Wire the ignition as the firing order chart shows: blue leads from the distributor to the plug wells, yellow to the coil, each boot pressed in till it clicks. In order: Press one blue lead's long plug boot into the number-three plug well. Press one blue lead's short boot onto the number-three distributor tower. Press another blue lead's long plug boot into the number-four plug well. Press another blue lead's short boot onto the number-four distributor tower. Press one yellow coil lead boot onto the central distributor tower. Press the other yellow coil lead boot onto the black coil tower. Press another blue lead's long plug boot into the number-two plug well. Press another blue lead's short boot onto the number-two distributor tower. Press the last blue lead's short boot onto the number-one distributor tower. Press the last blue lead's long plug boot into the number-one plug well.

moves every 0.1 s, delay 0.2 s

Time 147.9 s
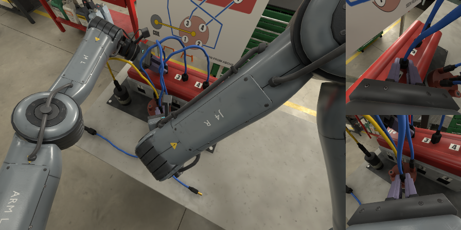C564 R489625321482562577597499523014e541524289 L492623367579562499498500400022e442569284 E490564

hold
hold
hold
L499500500
hold
hold
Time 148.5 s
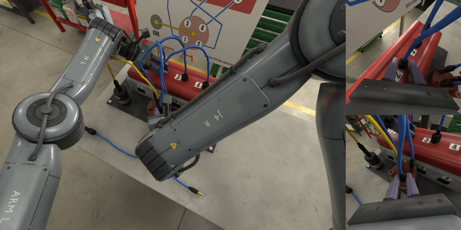C564 R488625321482562577597500523020e541524289 L492623367579561498498500400033e442569284 E490564

hold
R502496495 L492496500
R503492489 L483492500
R503488484499499500500 L474487501500501501500
R504486479498499499500e499478483 L469484501501501502500e490490499
R508485476494498494500e505470478 L467480505505503506500
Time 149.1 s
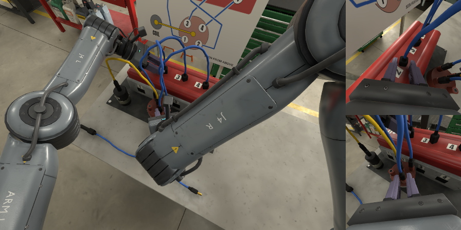C564 R489623318482562577597500523020e541523288 L489621367579561499498500400033e439568284 E490564

R509487475490496490500e518474484 L466479508509506510500
R510491477487495489500e526483493 L468479511511507512500
R510495479486495489500 L470481511511506512500
R509498481486495489500 L471484509511505513500
R508500482486495489500 L470487507511504513500
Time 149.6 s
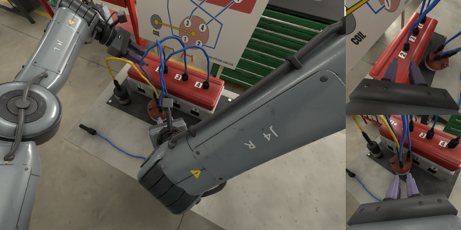C564 R493616306486574566595492529020e547510280 L471611370570572501490511401033e436560283 E490564

R508501482486495490500 L471489504511504513500
R508503482487495490500 L470492500510503513500
R508504483487494490500 L470497496510503513500
R508505483486494489500 L469501492510502514500
R508505482486495489500 L468504487509501514500
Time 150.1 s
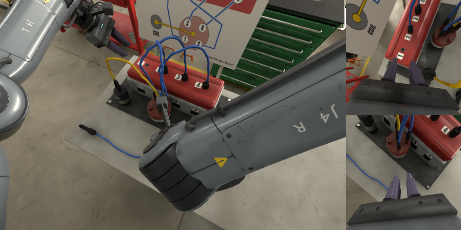C564 R498616295497590544589482542020e556509281 L455604373551585512477527407033e429547280 E490564

R508506481486495490500 L468506482508501514500
R508507481486494491500e497503503 L468510478507501515500e463485477
R508507481486494491507 L469513475506500515503
R509508481487494490500 L470516471506499515500
R508509480487493490500 L471518468505498516500
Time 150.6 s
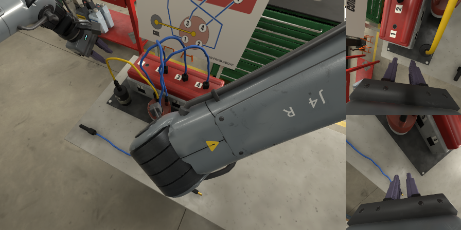C564 R503619285512597520579479557020e556511283 L437606365527593526466535413033e409535269 E490564

R508510480486493491500 L472521465503498516500
R509511480486493491500 L475523463502498517500
R509512480487493491500 L478524460501497517500
R509512479487492492500 L481524459500497517500
R509513479487492492500 L486524458499497518500
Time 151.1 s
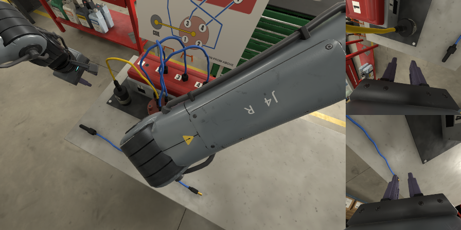C564 R507625274528596497567483572027e550516285 L421617347498594535458531414036e395530257 E490564

R509514480488492492500 L492524458498497518500
R509516480488492492500e478514502 L497524459498497517500
R508518481489492492500 L501525460497498517500
R507519484490493493500 L503524464496498516500
R506519486491494494500 L505523471496498514500
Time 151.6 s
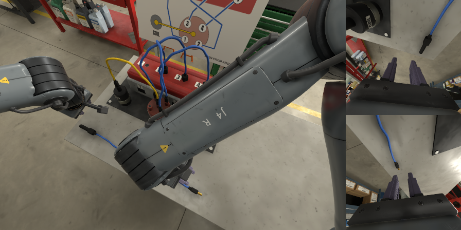C564 R512632263544588480553492584027e541523288 L415630324465588533455515412036e397528257 E490564

R504519491494495496500 L506521479497499510500
R503518494496497497500 L505519485498499507500
R501514496 L502515492
R500510499 L501511497
R500505500
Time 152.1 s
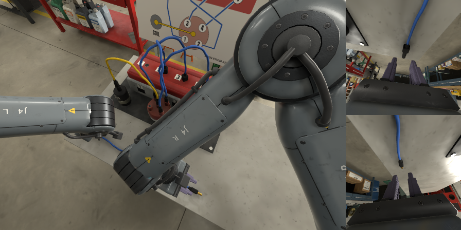C564 R515643256555579474543500590027e530533289 L417642310445579527456500410036e411533269 E490564

L500501500
hold
hold
hold
R506502497 L494503503
R512506494499502500500 L488507506
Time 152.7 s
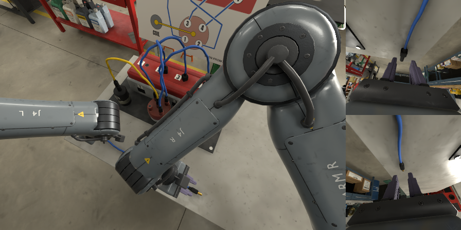C564 R515645256555579473543500590027e529535289 L417645309445579527456500410036e412535271 E490564

R512514493 L489515506
R509520495500502500500 L492521504
R504522497e498521507 L495522502
R501519499e499523508 L499519501
R500513500e500517506 L500513500
